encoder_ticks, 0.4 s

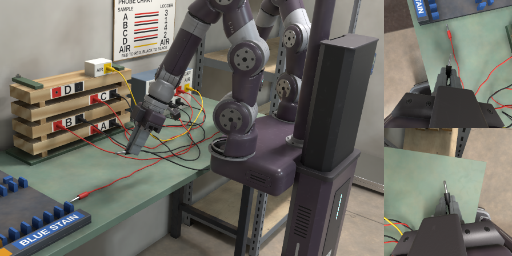R joints 22 5 20 132 -63 19 107, 318 -362 93, 12 -36 -93, -94 -34 1, 13. L joints 19 -6 18 143 -74 20 117, 283 342 118, 17 41 -90, 91 -41 -1, 13. Torso joints 603. Base. Camera -514 1204 651, 53 -76 -37, -80 -60 7
2299,2099,2273,3552,1331,2261,3269,13,2263,1981,2258,3679,1210,2276,3374,13,603,0,0,2048

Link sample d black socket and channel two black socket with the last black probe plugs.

2172,2144,2180,3563,1428,2248,3098,0,2246,1965,2163,3664,1420,2256,2987,0,604,0,0,2048
